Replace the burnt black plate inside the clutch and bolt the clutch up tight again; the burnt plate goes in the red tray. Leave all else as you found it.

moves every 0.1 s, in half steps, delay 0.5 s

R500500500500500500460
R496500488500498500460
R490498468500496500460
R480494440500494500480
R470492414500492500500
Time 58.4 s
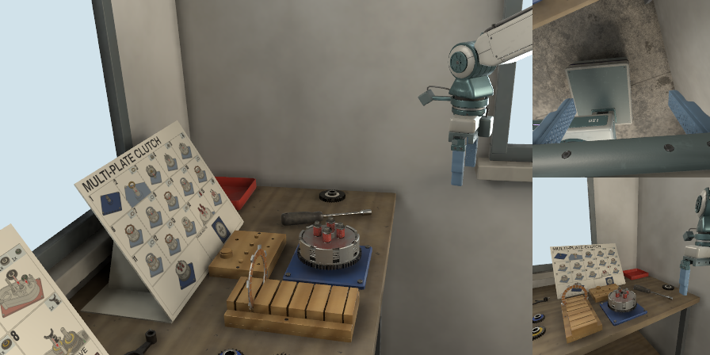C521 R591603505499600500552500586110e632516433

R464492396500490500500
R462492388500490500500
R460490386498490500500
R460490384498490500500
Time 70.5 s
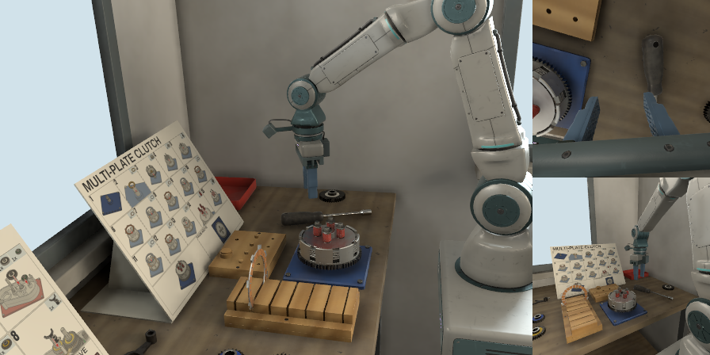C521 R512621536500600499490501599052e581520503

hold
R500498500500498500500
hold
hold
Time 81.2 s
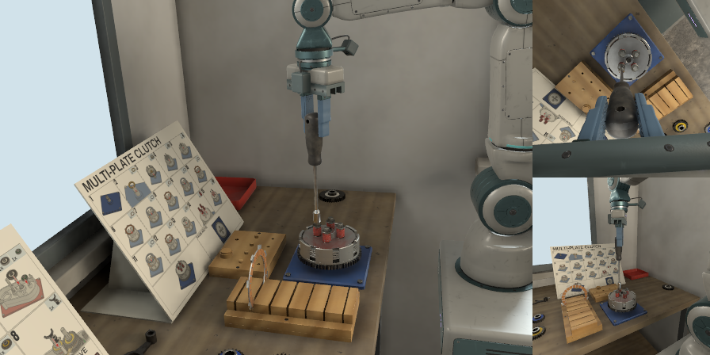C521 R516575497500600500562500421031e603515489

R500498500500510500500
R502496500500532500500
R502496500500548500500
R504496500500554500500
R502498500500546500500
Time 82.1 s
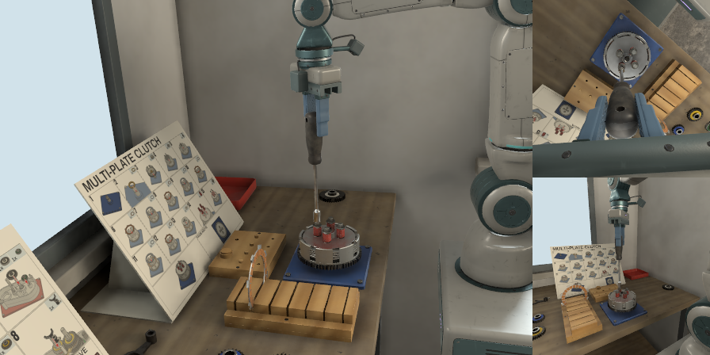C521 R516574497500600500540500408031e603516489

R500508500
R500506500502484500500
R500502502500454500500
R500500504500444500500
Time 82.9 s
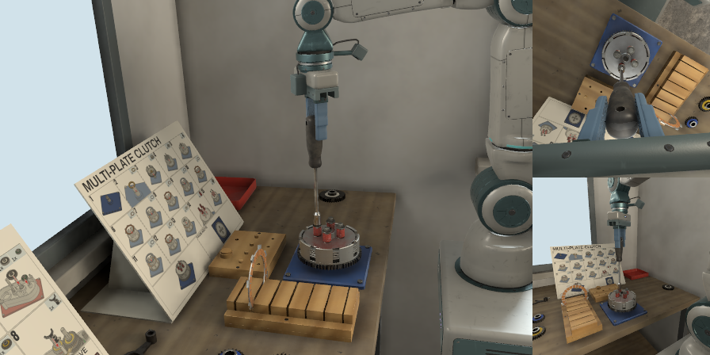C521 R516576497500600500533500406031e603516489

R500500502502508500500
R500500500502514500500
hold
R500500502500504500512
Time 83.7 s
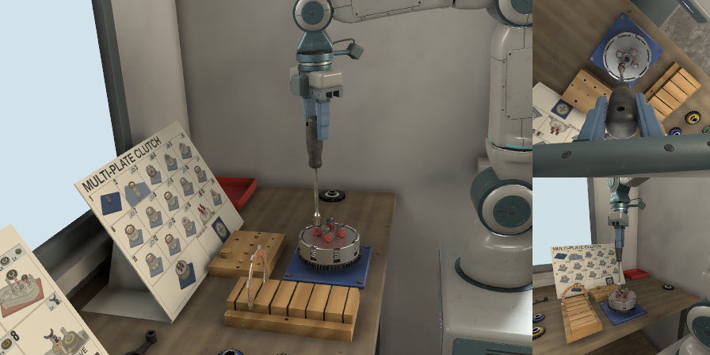C521 R516576497500600500547500412031e603516489

R498504498
R496506496
R496508496
R496508496
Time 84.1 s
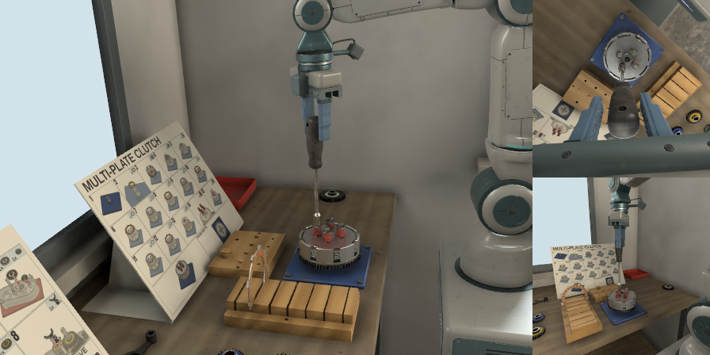C521 R516576497500600499546499411043e603516489

R496504498
hold
hold
R500500500500500500460
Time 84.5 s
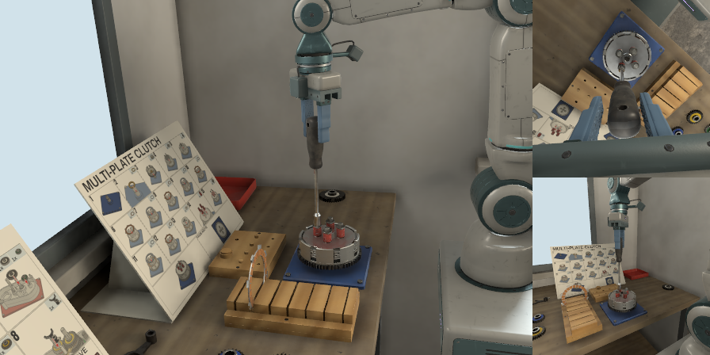C521 R516577496500600500546500411043e603516489

R500500500500500500460
R500500500500500500465
hold
hold
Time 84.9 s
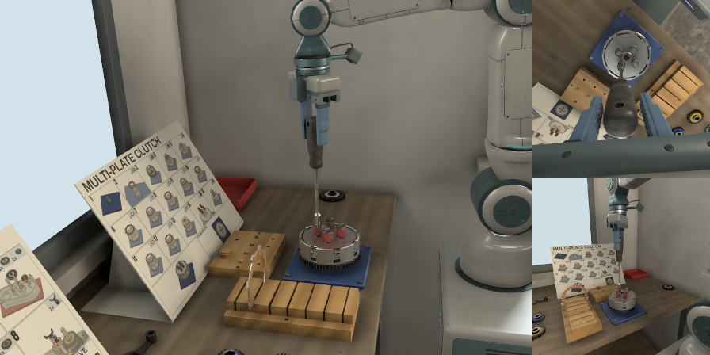C521 R515578496500600500546500411043e602516489

hold
R500500500500450500500
R500500500500402500500
R500500500500384500500
R500500502498382500500
R500500500498380500500
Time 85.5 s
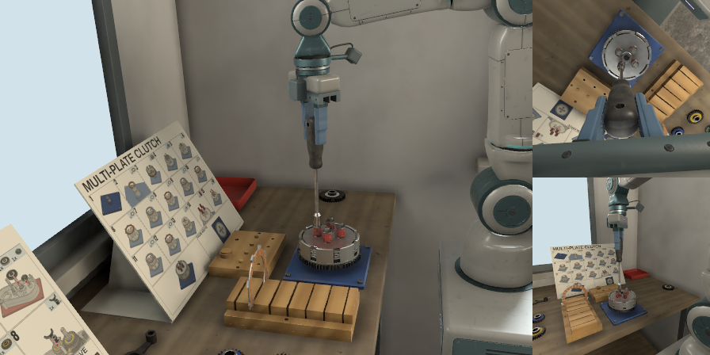C521 R515578496500600500546500411031e602516489

R500500500500380500500
R500500500500382500500
R500500500498382498500
R500500500498382498500
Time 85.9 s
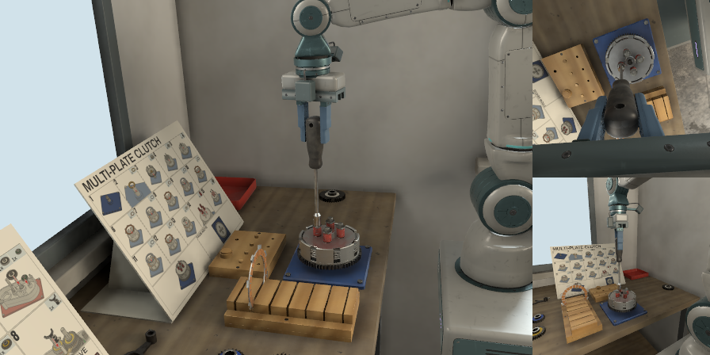C521 R515578496500600500592500460031e602516489

R502500500500382498500
R502500500500382498500
R502500500500382498500
R502500500500382498500
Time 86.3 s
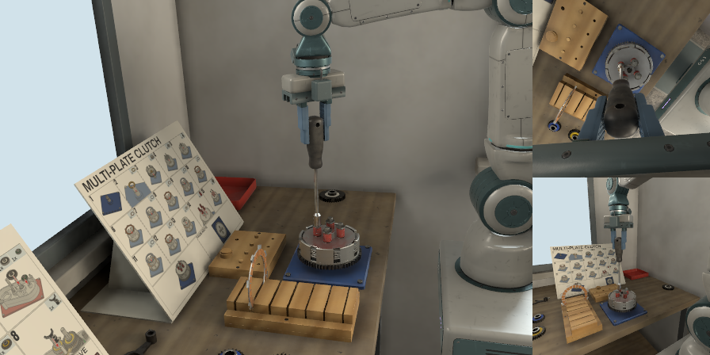C521 R515578496500600500589500546031e602516489

R502500500500382498500
R502500502500380498500
R502500502500380498500
R502500500502382498500
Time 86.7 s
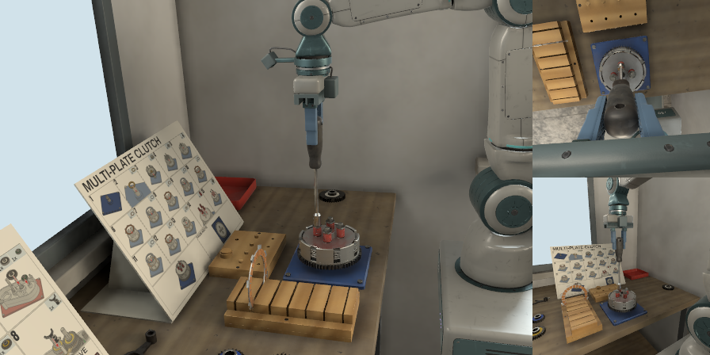C521 R515578496499600500521500598031e603516489

R500500500502382498500
R500500502502382498500
R500500502502382498500
R502500502502382500500
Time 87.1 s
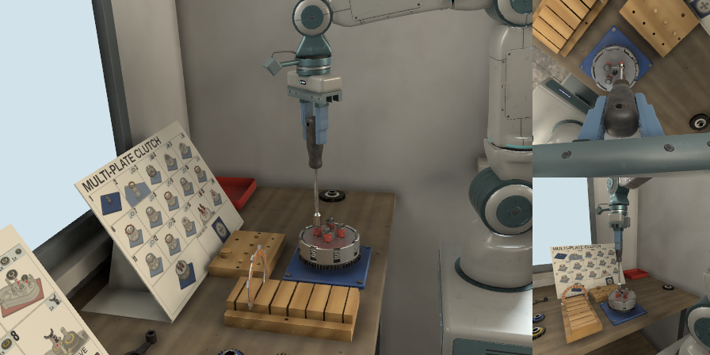C521 R515578496499600499437500578031e603516489

R502500502502382500500
R500500502502382500500
R500500502502390500500
R500500502502430500500
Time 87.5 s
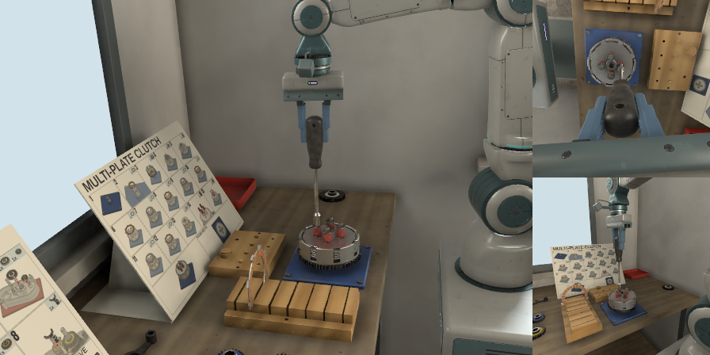C521 R515578496499600499400499501031e603516489

R500500502502474500500
hold
hold
R500500500502506500500
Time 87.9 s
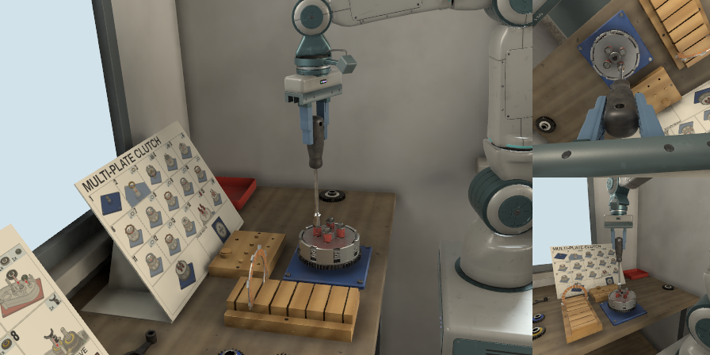C521 R515578496500600499442499418031e603516489

R500498500502512500500
R500494502502510500500
R500490502
R500486502
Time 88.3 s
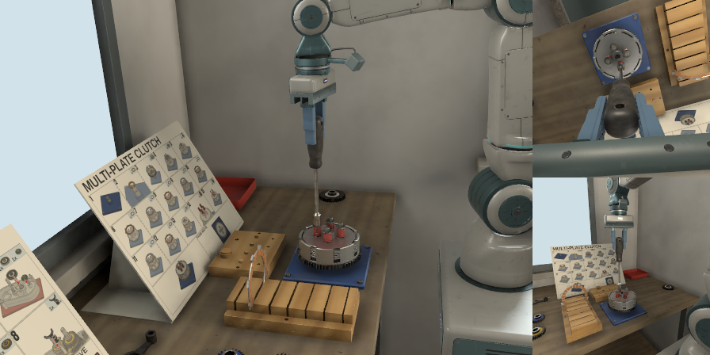C521 R515578496500600499452499412031e602516489

R500486500
R500488500
R500488500500508500500
R500492500500548500500
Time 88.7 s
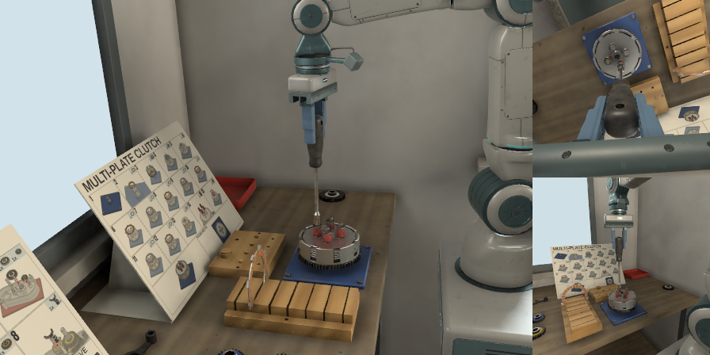C521 R515577496500600499447499415031e602516489

R500496500500592500500
R500498500500612500500
R500500500500616500500
R500500500502618500500
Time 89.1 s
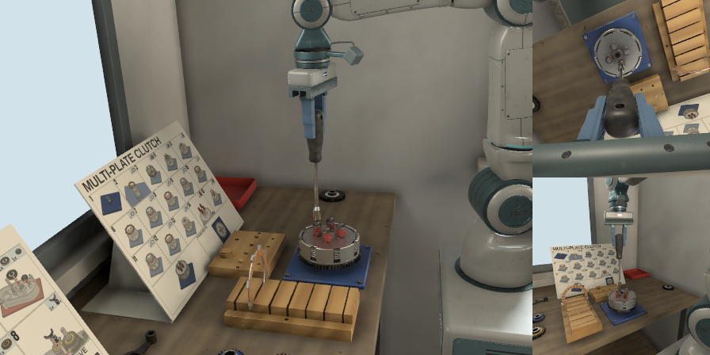C521 R515574496500600500446500416031e603516489

R500500500502618500500
R500500500500616500500
R502500502500616500500
R502498500500616500500
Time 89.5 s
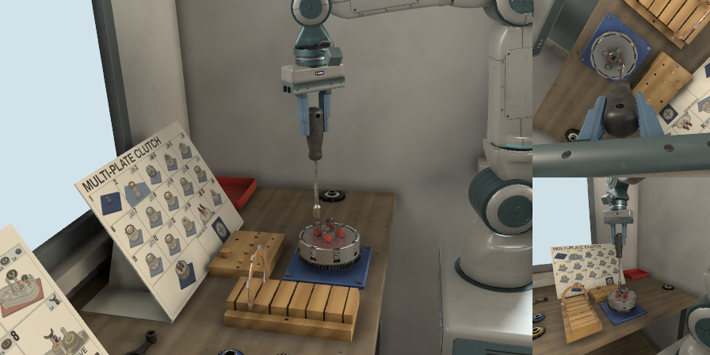C521 R515573496500600500406500467031e602516489

R500498500500616500500
R500498500500618500500
R500500500500618500500
R500500500500616500500
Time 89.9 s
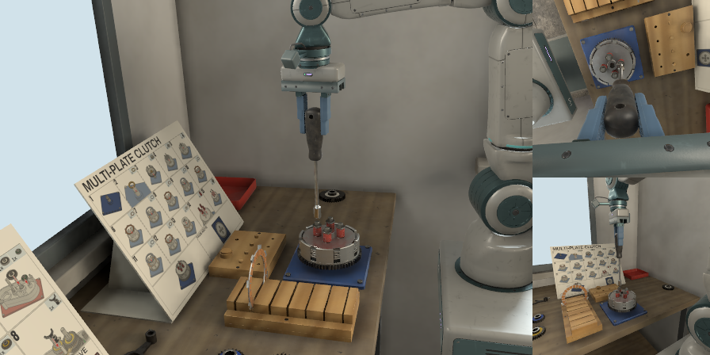C521 R515574496500600500414500551031e602516489

R500500500500616500500
R500500500502618500500
R500498500502618500500
R500498500500616500500
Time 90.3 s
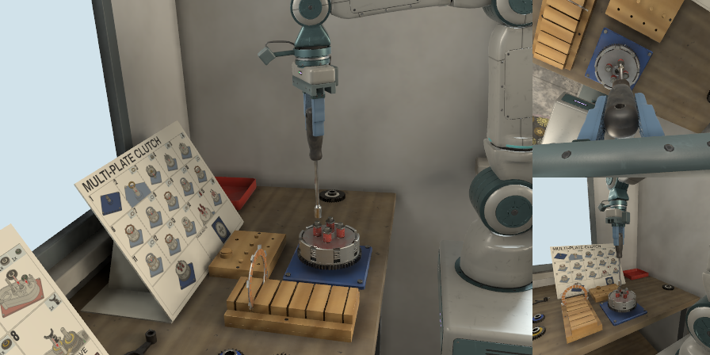C521 R515574496500600500484500599031e602516489

R500500500500616500500
R500500500500616500500
R500500500500618500500
R500500500502618500500
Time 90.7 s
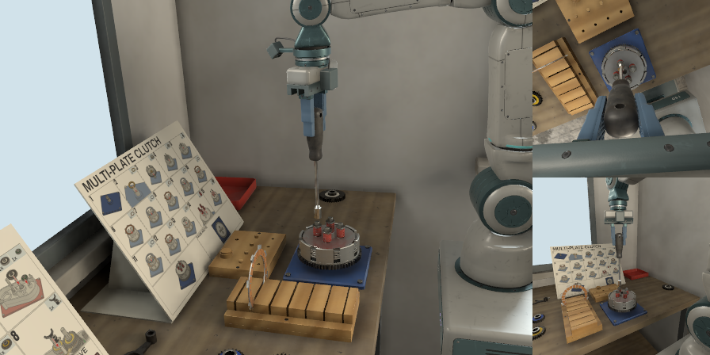C521 R515574496500600500566500576031e602516489

R500502500502616500500
R500502500502616502500
R502502500500610502500
R502502500500568500500
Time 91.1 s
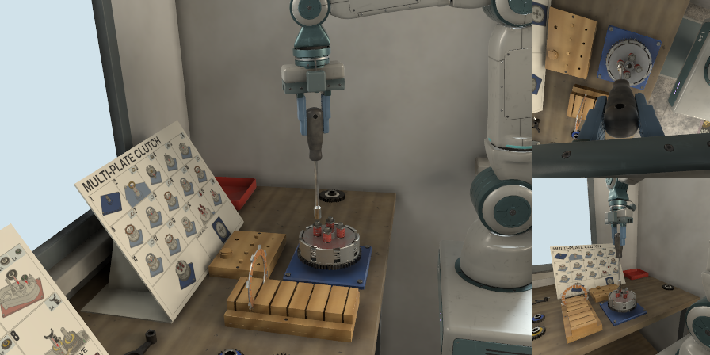C521 R515574496500600500600500499031e602516489

R500500500500524500500
R498498500500504500500
hold
hold
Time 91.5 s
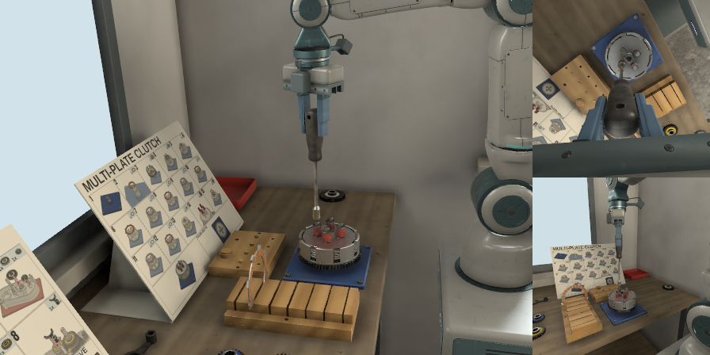C521 R515574496500600500564500423031e602516489

R500502502
R502504502
R502508500
R500510500
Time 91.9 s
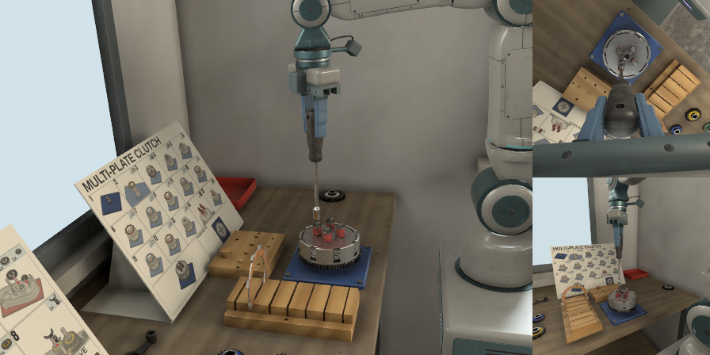C521 R515574496500600500547500412031e602516489

R500510500
R500510500500492500500
R500506500500452500500
R500500500500408500500
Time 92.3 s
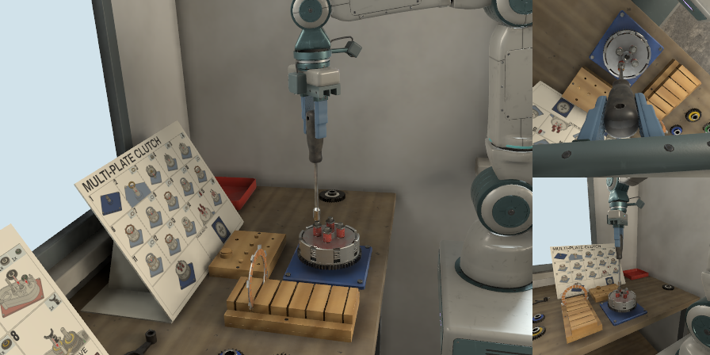C521 R515575496500600500547500412031e602516489

R500498500500386500500
R500498500500382500500
R500498500500382500500
R500498500498382500500
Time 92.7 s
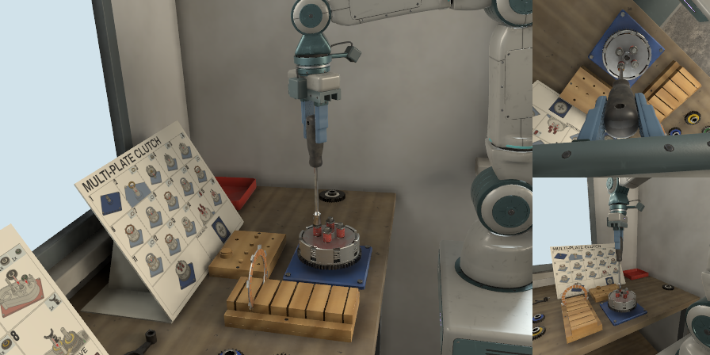C521 R515577496500600500553500415031e602516489

R500498500498382498500
R500500500500380498500
R500500498500380498500
R500500500498382498500
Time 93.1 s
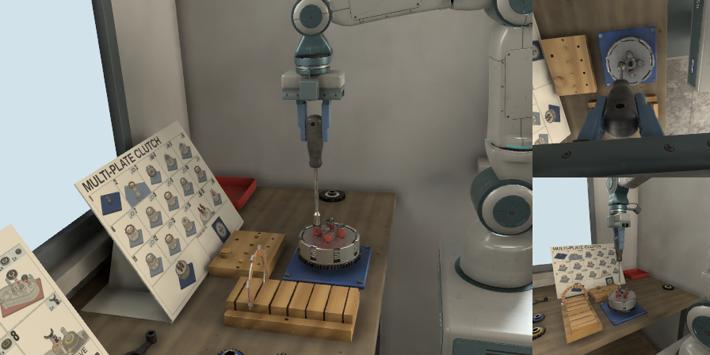C521 R515577496500600500598500482031e602516489

R500500500498382498500
R502498500500382498500
R502498500500380498500
R502498500500380498500
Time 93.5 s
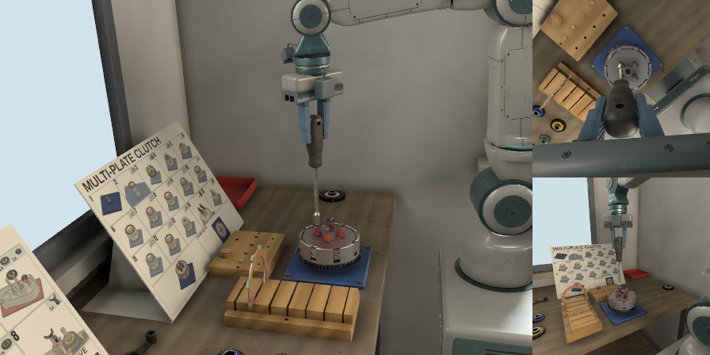C521 R515577496500600500576500565031e602516489

R502500502500382498500
R502500500500382498500
R500500500500382498500
R500498502500380498500
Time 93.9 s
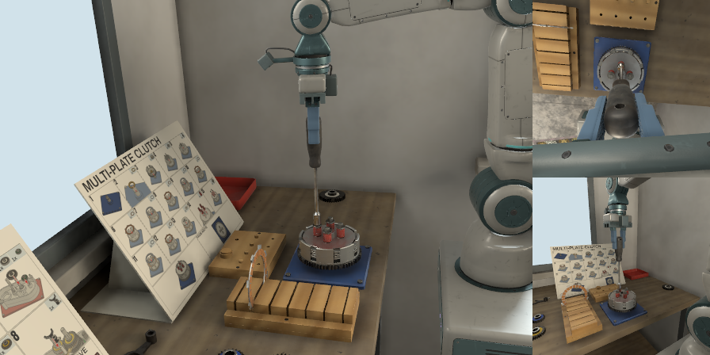C521 R515577496499600500498500600031e602516489

R502498502500380498500
R502498502502382500500
R502500500502382500500
R500500502502380500500
